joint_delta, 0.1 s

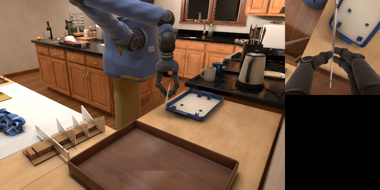R joints -11 121 9 121 -67 22 108, 575 -551 150, 6 2 -100, 91 41 7, 0, tips 0 -10 176, 15 10 178, -15 10 177. Torso joints 594. Base. Camera 1023 -1420 537, -53 76 -38, 82 57 1

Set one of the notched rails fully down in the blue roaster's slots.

R433532567510533499620500t500526485i500478489m500479489 B500500500
